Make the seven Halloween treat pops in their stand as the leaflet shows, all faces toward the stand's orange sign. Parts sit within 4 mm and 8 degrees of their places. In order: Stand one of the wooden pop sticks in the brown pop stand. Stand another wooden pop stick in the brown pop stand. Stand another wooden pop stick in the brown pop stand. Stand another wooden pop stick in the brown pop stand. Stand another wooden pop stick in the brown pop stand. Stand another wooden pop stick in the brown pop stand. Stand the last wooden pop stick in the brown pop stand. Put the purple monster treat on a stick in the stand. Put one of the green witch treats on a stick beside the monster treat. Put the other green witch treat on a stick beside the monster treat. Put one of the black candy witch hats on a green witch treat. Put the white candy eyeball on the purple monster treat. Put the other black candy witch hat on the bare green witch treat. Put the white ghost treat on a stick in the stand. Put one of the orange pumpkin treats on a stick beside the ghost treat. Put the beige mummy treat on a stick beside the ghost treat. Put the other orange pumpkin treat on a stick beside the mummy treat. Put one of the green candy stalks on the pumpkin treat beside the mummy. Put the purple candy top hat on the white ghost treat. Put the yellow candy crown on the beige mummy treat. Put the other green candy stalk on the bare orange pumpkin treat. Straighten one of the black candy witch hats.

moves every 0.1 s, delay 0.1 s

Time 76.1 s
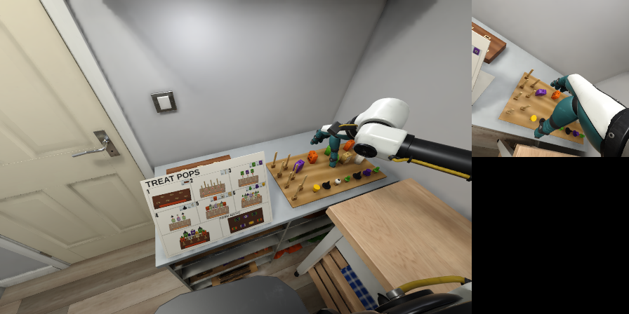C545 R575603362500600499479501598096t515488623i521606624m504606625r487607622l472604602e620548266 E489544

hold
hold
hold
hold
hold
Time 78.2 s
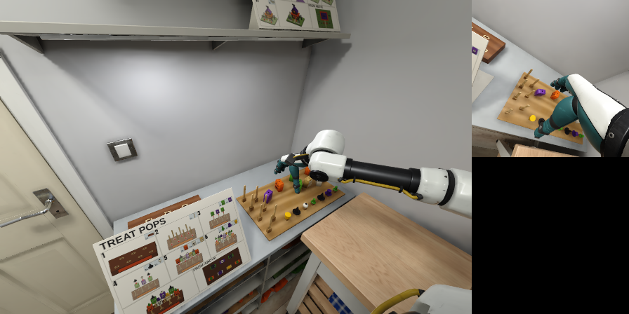C534 R547607374500600500459500591096t515488623i521606624m504606625r487607622l472604602e612552291 E477533

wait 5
R500498502
R504497505502500500500
R508496509503501500500
R511496511504501500500
R514496514504501499500
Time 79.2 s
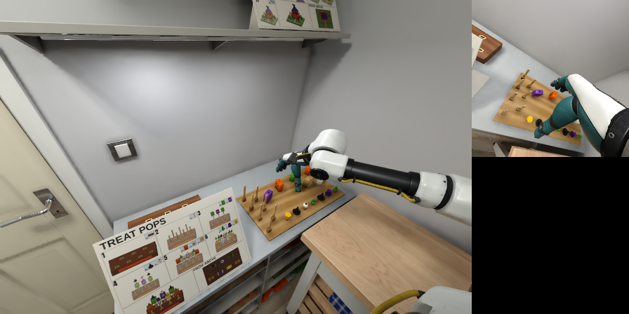C534 R549606376500600502460498591096t515488623i521606624m504606625r487607622l472604602e612557291 E477533

R515497516504501499500e497528498
R517498517504502498500e495529500
R516501517504502499500e492540503
R514505517503501499500
R511508516502500499500
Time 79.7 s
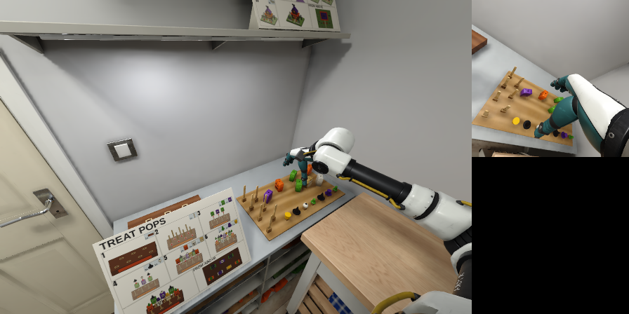C534 R558606384501600509462492592096t515488623i521606624m504606625r487607622l472604602e611572291 E477533

R506511515501499499500
R500513514500498499500
R493515512498497499500
R487516511497495500500
R481515509497494500500
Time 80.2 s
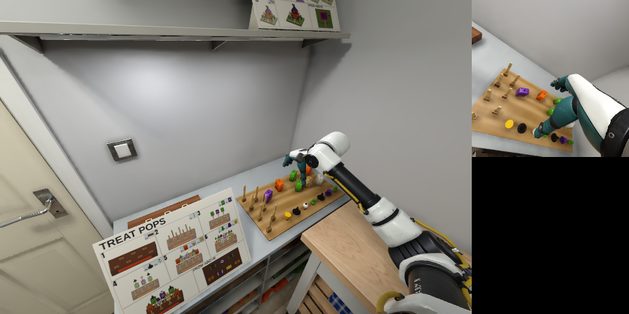C534 R559613392501600508459493591096t515488623i521606624m504606625r487607622l472604602e599594296 E477533

R477514508497493500500
R474511506497493500500
R473509504497492500500
R474506503497492500500
R477504502498493500500
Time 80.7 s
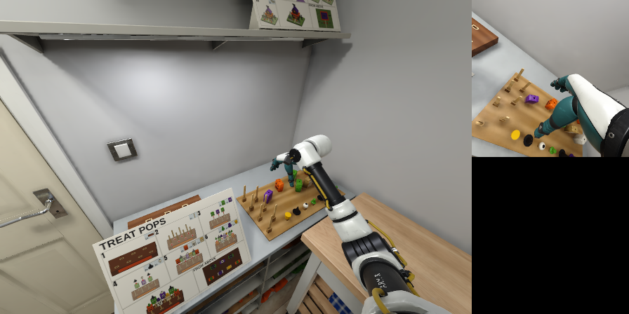C534 R548620395500600502447498585096t515488623i521606624m504606625r487607622l472604602e580606304 E477533

R480502501499495500500
R486501500499496500500
R492500499
hold
hold
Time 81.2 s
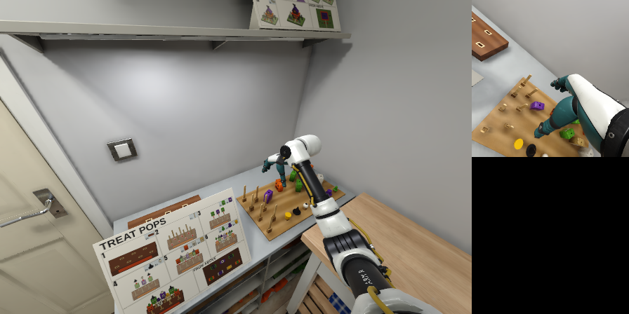C534 R541622396500600500441500581096t515488623i521606624m504606625r487607622l472604602e570609308 E477533

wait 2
R498497498
R498496498
R498496498
R499497498
hold
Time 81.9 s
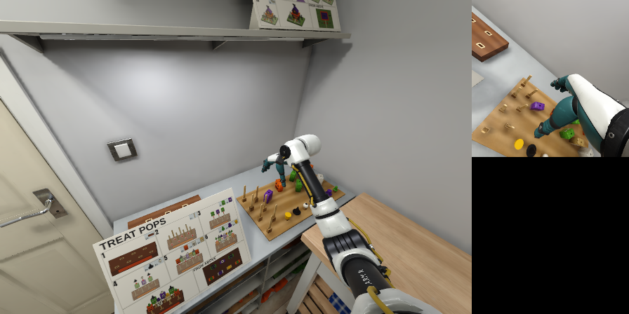C534 R540621395500600500442500581096t515488623i521606624m504606625r487607622l472604602e570609308 E477533

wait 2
Rm500499500
Ri498500500m500488501r500494501l500499500
Ri496500500m500457488r500467498l502482507
Ri495500500m501443464r502439474l505451500
Rm502458455r502446453l507438474
Ri498500500m502482467r504472453l505458454
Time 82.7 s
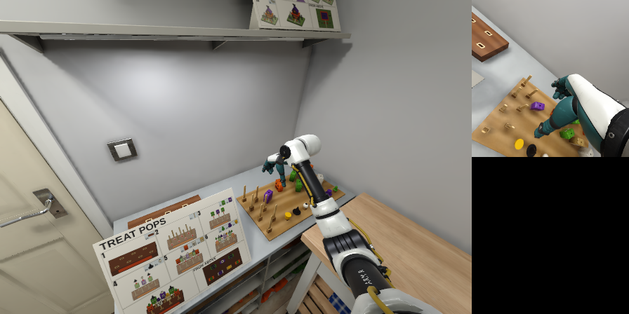C534 R540621395500600500442500581076t515488623i517605624m505553601r487554607l474566607e570609308 E477533

Rm501496486r502494474l503487462
Rm500498493r500499492l501500483
Rr500500494l501500494
R498502498t500510501i500490501l500500496
R495511498500502500500t500512501i500489501
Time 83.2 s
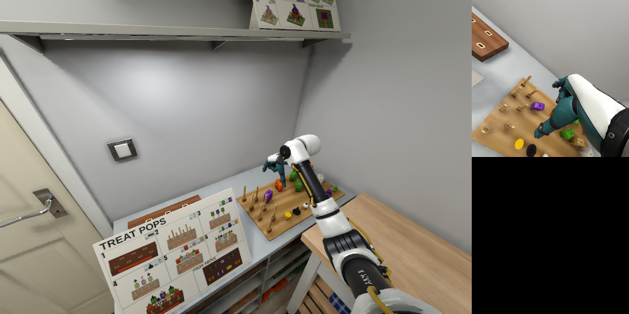C534 R540621395500600500442500581072t515488623i515606624m506544576r490540569l479539562e570609308 E477533

R492522498500503500500t500514501i500486501
R489530498500505500500t500512500i500487500
R489531499500505500500t500513500i500487500
R490526499501504500500t500512500i500488500
R494518498501503500500t500512500i500488500
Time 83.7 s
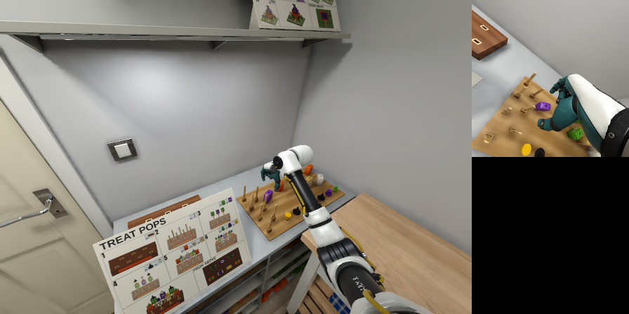C534 R536632395500600500446500584041t515508624i515584625m506543575r490540566l478539559e566615304 E477533

R497508498t500510500i500488500
Rt500509500i500488500
Rt500509500i500493500
Rt500509500i500495500
Rt500502499i500496499m500500499
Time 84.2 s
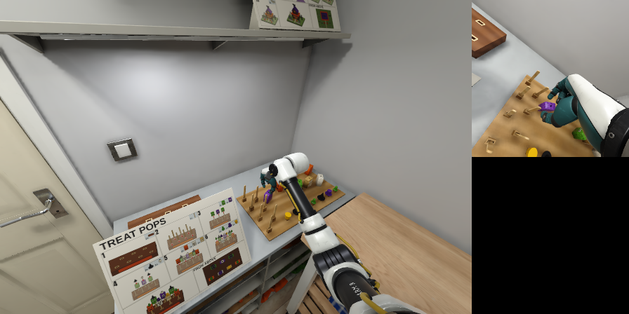C534 R535638395500600500448500586016t515524625i516567625m506543575r490540566l478539559e564618302 E477533

Rt501512497i502485496m500500498r500500498l501500499
Rt500504499i500496499m500501500r500501500l501500500
Rt501514497i501490497m500500498r500501499l500500499
Rt500498501i499504501m500500501r500500501l500500501
Rt501507498i501494498m500500498r500500499l500500499
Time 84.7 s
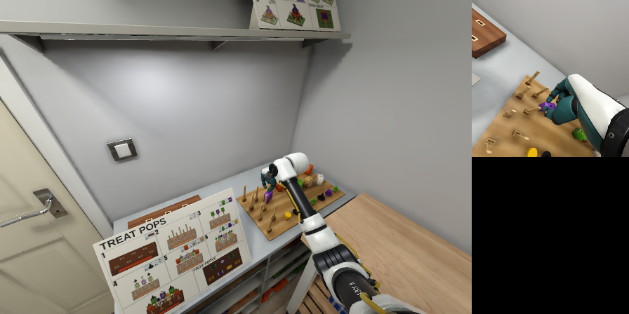C534 R535638395500600500448500586000t516535623i517557623m506544573r490541565l479539559e564618302 E477533

R499499499t499492502i498509503m500500501r500500501l500500501
R500509498t499494502m500500501r500500501
R501520497
R501526497
R500523498i500501500
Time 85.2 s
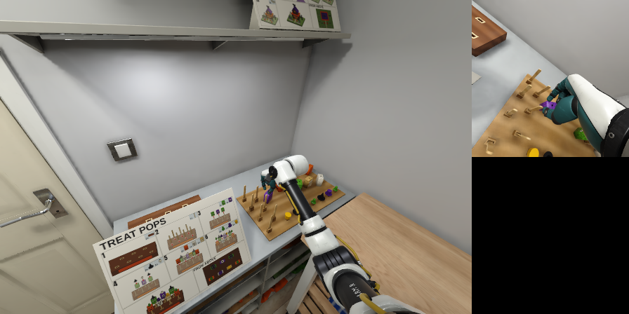C534 R535641395500600500448500586007t515531624i515562626m506544574r490540566l478539560e564619301 E477533

R499513498
R499504498
R499499499
hold
hold
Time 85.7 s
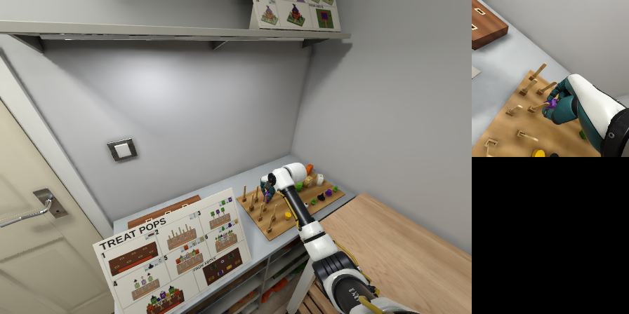C534 R535648395500600500448500586008t515530625i515563625m506544574r490540566l478539560e563621299 E477533

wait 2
Rt500506500i500495500
hold
Rt500506500i501495500
Rt500505500i501494500
Rt500505500
Rt500505500i501494500
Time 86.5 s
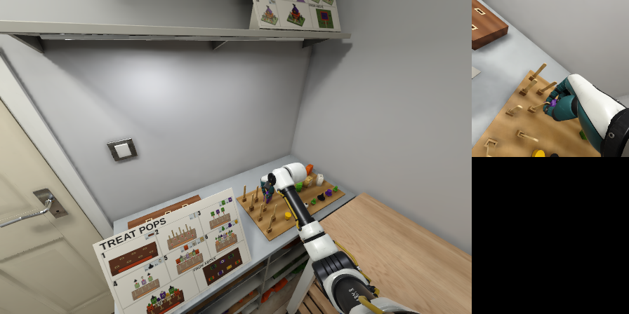C534 R535648395500600500448500586000t515537625i516557626m506543574r490540566l478539560e563621299 E477533

Rt500503499i500496499
Rt501507497i501492497m500500498r500500498l500500498
Rt501509496i501491496m500500497r500500497l501500497
Rm500500497r500500497
Rt501510497i502491497m500500497r500500497l501501497
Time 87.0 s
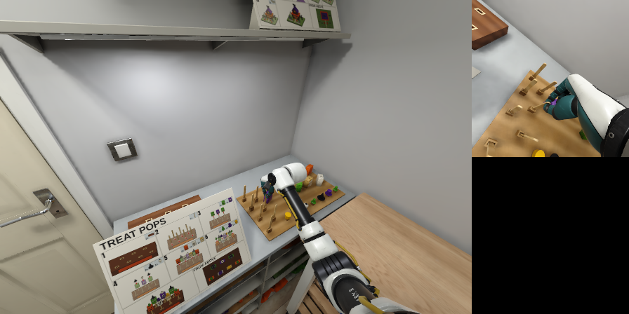C534 R535648395500600500448500586000t515540624i516553625m506544572r490540564l479539558e563621299 E477533

R500497498m500500497r500500497
R500486498m500500497r500500497l500500498
R500473499t501509497m500500497r500500497l500500498
R499456499
R498445499m501500497r500501497l500501498
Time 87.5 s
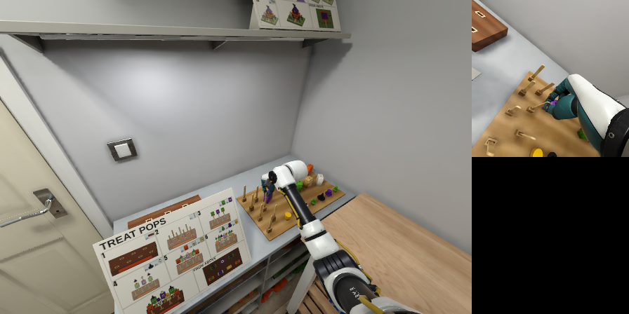C534 R536644394500600500448500586000t515540624i517554626m506544568r490540560l479540554e564620300 E477533

R497436500
R493435501499501500500m500500497l500501498
R476448506499503500500m500501498r499501499
R457468511500505500500
R441492515500506500500
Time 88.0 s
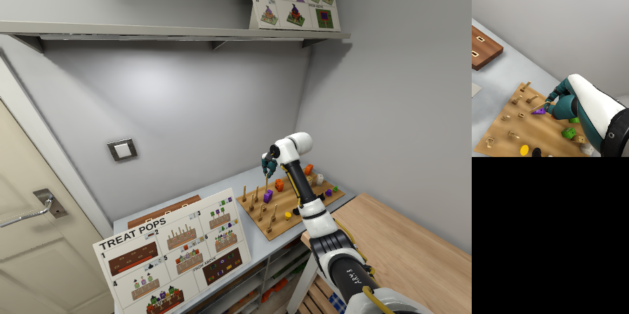C534 R532616396500600500450500587000t515540624i517553626m506544564r490541557l478541551e559611310 E477533

R437509517500507499500m500501499r500501499l500501499
R436519517500508499500
R438522516500508499500
R438522516501508500500
R438521517501507500500
